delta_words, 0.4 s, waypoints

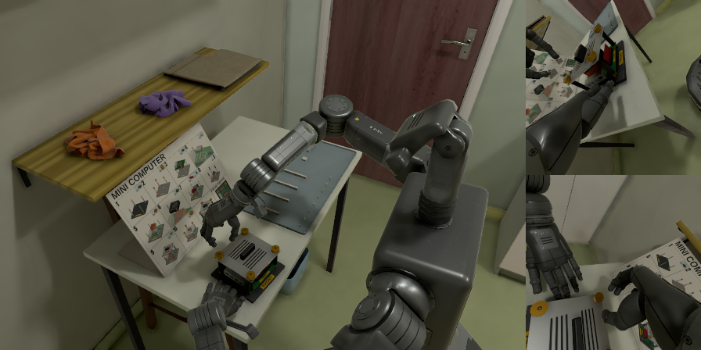R -111 846 747, -1 100 0, -97 -1 -25, 36, tips 15 22 125, 24 72 126, 6 72 125, -10 40 66, -21 39 59. L -114 987 582, -16 99 6, -23 3 -97, 22, tips 55 -104 74, 26 -135 104, 7 -145 111, -18 -145 97, -40 -123 85. Base. Camera 990, 0 64 77, 100 0 0

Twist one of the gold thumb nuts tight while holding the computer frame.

R right 67 up 18 away 70 cw 2 open 44t500477500i500522500m500522500r500500500l500500500 L right 2 up 33 near 47 tipnear 2 open 6i501492493m498495495r500500500l500501500 B500500500
